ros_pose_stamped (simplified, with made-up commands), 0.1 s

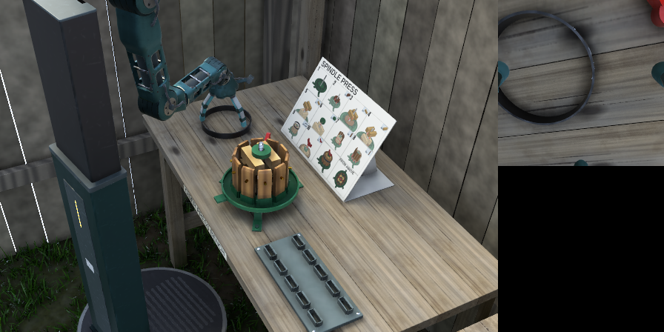R 456 139 104, 11 4 -99, -81 -57 -12, 148, tips 0 -85 153, 72 42 152, -73 42 152. Base. Camera -620 -1279 1302, 50 60 -63, 77 -64 1
pose: {position: {x: 0.4555, y: 0.1390, z: 0.1042}, orientation: {x: -0.886, y: 0.460, z: -0.041, w: 0.045}}
gripper: {position: 0.1478}
thumb: {thumb_x: 0.0000, thumb_y: -0.0847, thumb_z: 0.1527}
index: {index_x: 0.0722, index_y: 0.0417, index_z: 0.1522}
middle: {middle_x: -0.0728, middle_y: 0.0421, middle_z: 0.1521}
base: {forward: 0.0000, left: 0.0000, turn_left: 0.000}

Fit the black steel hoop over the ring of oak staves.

pose: {position: {x: 0.4810, y: 0.1705, z: 0.0761}, orientation: {x: -0.887, y: 0.460, z: -0.025, w: 0.031}}
thumb: {thumb_x: 0.0000, thumb_y: -0.0848, thumb_z: 0.1520}
index: {index_x: 0.0725, index_y: 0.0419, index_z: 0.1521}
middle: {middle_x: -0.0734, middle_y: 0.0419, middle_z: 0.1520}
base: {forward: -0.0002, left: 0.0000, turn_left: 0.000}
